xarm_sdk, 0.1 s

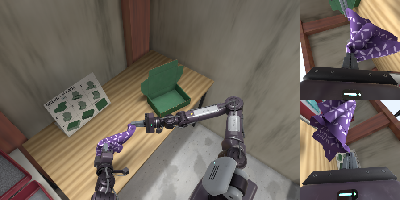R 591 -112 1126, 75 66 -8, 30 -23 93, 2. L 565 104 1213, 73 -60 -34, -1 49 -87, 3. Base. Camera 144 302 2073, 39 -50 -77, -77 -63 1
right.set_servo_cartesian([591.1, -112.0, 1126.2, 95.2, -21.6, 129.3])
right.set_gripper_position(15)
left.set_servo_cartesian([565.4, 103.7, 1212.6, -111.3, 20.3, -137.1])
left.set_gripper_position(22)
base.move(0.0, 0.0, 0.0)

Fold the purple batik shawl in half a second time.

right.set_servo_cartesian([580.7, -115.4, 1139.9, 95.0, -13.3, 132.0])
right.set_gripper_position(4)
left.set_servo_cartesian([558.0, 106.6, 1205.7, -109.7, 12.5, -136.2])
left.set_gripper_position(7)
base.move(-0.2, 0.0, 0.0)
